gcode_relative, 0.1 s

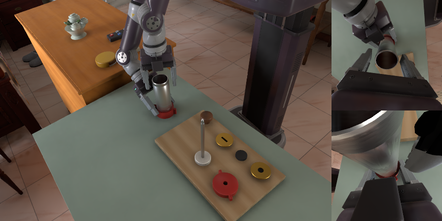R 486 77 805, -18 74 -64, 97 23 -1, 67. L 485 85 921, 0 0 -100, -91 42 0, 78. Base. Camera 739 698 1452, -27 -65 -71, -87 48 -11

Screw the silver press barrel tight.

T1 G91 G1 X0.0 Y0.0 Z0.0 A0.0 B0.0 C0.0 S57.6
T2 G91 G1 X-0.8 Y0.3 Z0.1 A0.0 B0.3 C1.5 S49.5
